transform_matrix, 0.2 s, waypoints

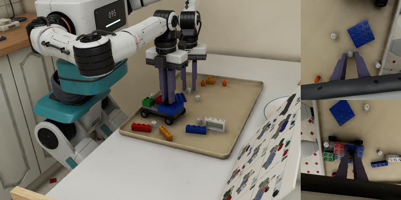R 382 -93 826, 0 0 -100, 98 -20 0, 14. L 388 110 780, 0 0 -100, -98 -19 0, 25. Base. Camera 744 -976 1310, -39 80 -45, 91 40 -7
right matrix: 0.199 0.980 -0.001 0.382 0.980 -0.199 0.000 -0.093 -0.001 -0.001 -1.000 0.826; gripper: 0.014
left matrix: 0.193 -0.981 -0.002 0.388 -0.981 -0.193 0.001 0.110 -0.001 0.002 -1.000 0.780; gripper: 0.025
base: 0.000 0.000 0.000

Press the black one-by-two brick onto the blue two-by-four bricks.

right matrix: 0.200 0.980 -0.001 0.382 0.980 -0.200 0.001 -0.093 0.001 -0.001 -1.000 0.826; gripper: 0.000
left matrix: 0.193 -0.981 0.001 0.388 -0.981 -0.193 0.000 0.110 0.000 -0.001 -1.000 0.775
